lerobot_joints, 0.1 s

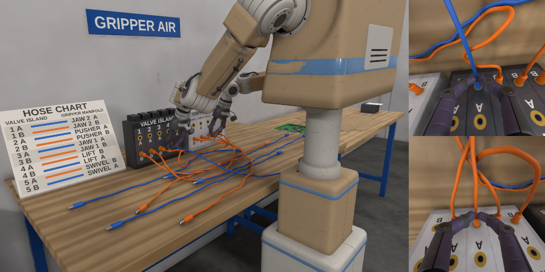R joints 47 -3 -33 45 -35 -62 -23, 555 -97 72, 36 9 -93, 3 99 10, 2, tips 0 -10 147, 0 8 147. L joints 42 3 -36 56 -31 -65 -31, 558 139 71, 43 -1 -90, 6 100 2, 1, tips 0 9 147, 0 -8 148. Torso joints 657. Base. Camera -351 815 416, 70 -66 -27, -69 -72 -3
{"right_j1.pos": 47.3, "right_j2.pos": -3.1, "right_j3.pos": -32.8, "right_j4.pos": 45.0, "right_j5.pos": -34.7, "right_j6.pos": -61.8, "right_j7.pos": -22.9, "right_grip.pos": 1, "right_thumb_x.pos": 0.0, "right_thumb_y.pos": -10.5, "right_thumb_z.pos": 146.6, "right_index_x.pos": 0.0, "right_index_y.pos": 8.0, "right_index_z.pos": 146.9, "left_j1.pos": 42.4, "left_j2.pos": 3.0, "left_j3.pos": -36.0, "left_j4.pos": 56.2, "left_j5.pos": -31.0, "left_j6.pos": -64.8, "left_j7.pos": -30.9, "left_grip.pos": 1, "left_thumb_x.pos": 0.0, "left_thumb_y.pos": 9.0, "left_thumb_z.pos": 147.5, "left_index_x.pos": 0.0, "left_index_y.pos": -8.3, "left_index_z.pos": 148.1, "t1.pos": 656.6, "forward.pos": 0.0, "left.pos": 0.0, "turn_left.pos": 0.0}

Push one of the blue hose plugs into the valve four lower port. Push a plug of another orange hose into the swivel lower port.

{"right_j1.pos": 47.0, "right_j2.pos": -3.1, "right_j3.pos": -32.7, "right_j4.pos": 45.4, "right_j5.pos": -35.2, "right_j6.pos": -62.3, "right_j7.pos": -22.7, "right_grip.pos": 0, "right_thumb_x.pos": 0.0, "right_thumb_y.pos": 4.5, "right_thumb_z.pos": 139.6, "right_index_x.pos": 0.0, "right_index_y.pos": -12.8, "right_index_z.pos": 136.1, "left_j1.pos": 42.1, "left_j2.pos": 3.3, "left_j3.pos": -36.4, "left_j4.pos": 57.0, "left_j5.pos": -30.4, "left_j6.pos": -64.5, "left_j7.pos": -30.7, "left_grip.pos": 0, "left_thumb_x.pos": 0.0, "left_thumb_y.pos": -1.2, "left_thumb_z.pos": 143.3, "left_index_x.pos": 0.0, "left_index_y.pos": 6.3, "left_index_z.pos": 142.4, "t1.pos": 656.6, "forward.pos": 0.1, "left.pos": -0.1, "turn_left.pos": 0.0}
